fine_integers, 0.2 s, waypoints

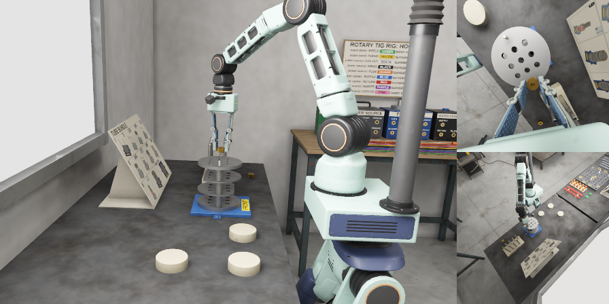R 361 -334 1059, 0 0 -100, 97 -26 0, 29. Base. Camera 326 1034 1360, 1 -97 -23, -100 -2 4
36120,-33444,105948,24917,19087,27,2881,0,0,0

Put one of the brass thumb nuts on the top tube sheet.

36117,-33437,105444,24918,19085,29,0,-15,-7,0
